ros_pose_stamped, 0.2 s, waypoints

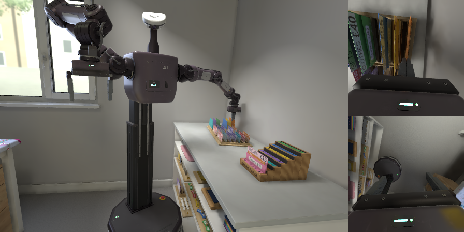R 318 -382 1135, 0 0 -100, 0 -100 0, 110. L 48 845 889, 0 0 -100, 60 80 0, 0. Base. Camera 970 -499 1198, -79 58 -19, 58 81 4
right_pose: {position: {x: 0.3184, y: -0.3815, z: 1.1348}, orientation: {x: 1.000, y: 0.000, z: -0.001, w: 0.000}}
right_gripper: {position: 0.1100}
left_pose: {position: {x: 0.0483, y: 0.8450, z: 0.8894}, orientation: {x: -0.315, y: -0.949, z: 0.001, w: 0.001}}
left_gripper: {position: 0.0000}
base: {forward: 0.0000, left: 0.0000, turn_left: 0.000}

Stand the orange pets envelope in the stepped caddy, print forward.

right_pose: {position: {x: 0.3184, y: -0.3818, z: 1.1348}, orientation: {x: 1.000, y: 0.000, z: -0.001, w: 0.000}}
left_pose: {position: {x: 0.0485, y: 0.8435, z: 0.9182}, orientation: {x: -0.315, y: -0.949, z: 0.001, w: 0.002}}
base: {forward: 0.0001, left: -0.0001, turn_left: 0.000}
